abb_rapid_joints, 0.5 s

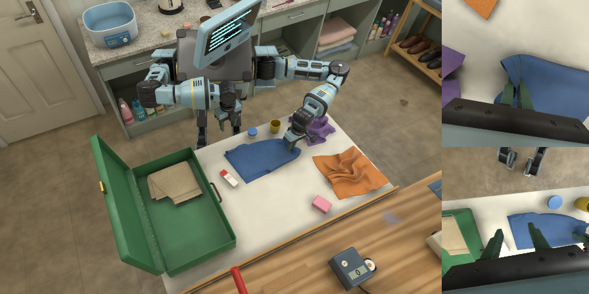R joints 147 5 -90 100 -66 88 63, 384 58 184, 0 0 -100, -53 85 0, 52. L joints 143 85 -117 129 -91 74 76, 396 361 17, 10 -14 -99, 54 -83 17, 9. Torso joints 319. Base. Camera 1261 56 1240, -58 -2 -81, 0 100 -3
T_ROB_R: MoveAbsJ [147.1,4.9,-89.7,100.0,-65.7,88.1,62.8], vmax, fine, tool0;
T_ROB_R: g_MoveTo 52.2;
T_ROB_L: MoveAbsJ [143.2,84.8,-117.4,128.9,-90.8,73.6,76.3], vmax, fine, tool0;
T_ROB_L: g_MoveTo 9.1;
Set_torso [319.2];
Set_base [0.0,0.0,0.0];

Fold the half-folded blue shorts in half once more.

T_ROB_R: MoveAbsJ [147.1,5.5,-89.6,100.9,-65.7,88.0,63.2], vmax, fine, tool0;
T_ROB_L: MoveAbsJ [143.2,83.9,-116.9,128.8,-90.1,73.9,77.0], vmax, fine, tool0;
T_ROB_L: g_MoveTo 4.4;
Set_base [0.1,-0.1,0.0];
